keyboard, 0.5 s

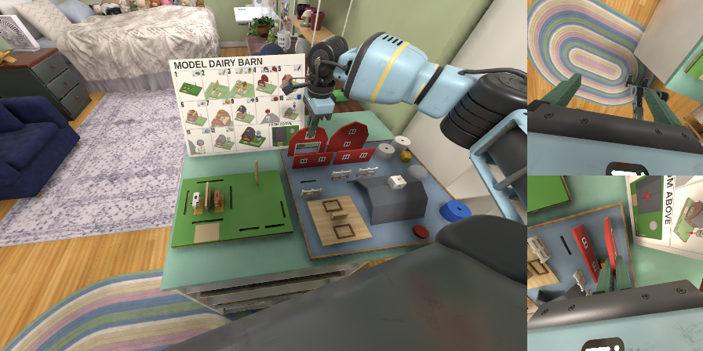R 148 364 489, 1 100 0, -14 0 99, 6. L -464 272 66, 0 100 0, 95 0 31, 110. Base. Head -18 50. Camera 477, 0 77 64, 100 0 0

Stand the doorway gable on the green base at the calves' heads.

R> r21 x6
